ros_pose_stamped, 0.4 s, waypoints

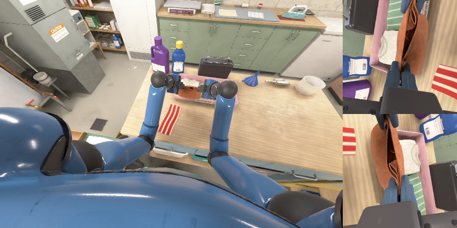R 602 -50 209, 62 39 -69, 74 0 67, 8. L 601 61 209, 62 -38 -69, -74 0 -67, 7. Base. Camera 97 14 703, 52 11 -85, 21 -98 0
right_pose: {position: {x: 0.6017, y: -0.0502, z: 0.2093}, orientation: {x: 0.596, y: 0.698, z: 0.378, w: 0.119}}
right_gripper: {position: 0.0085}
left_pose: {position: {x: 0.6011, y: 0.0611, z: 0.2093}, orientation: {x: -0.600, y: 0.695, z: -0.378, w: 0.121}}
left_gripper: {position: 0.0070}
base: {forward: 0.0000, left: 0.0000, turn_left: 0.000}

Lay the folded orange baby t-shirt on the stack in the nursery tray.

right_pose: {position: {x: 0.7156, y: -0.0379, z: 0.1788}, orientation: {x: 0.647, y: 0.707, z: 0.284, w: 0.019}}
right_gripper: {position: 0.0070}
left_pose: {position: {x: 0.7153, y: 0.0735, z: 0.1782}, orientation: {x: -0.647, y: 0.706, z: -0.286, w: 0.018}}
left_gripper: {position: 0.0065}
base: {forward: 0.0000, left: 0.0001, turn_left: 0.000}
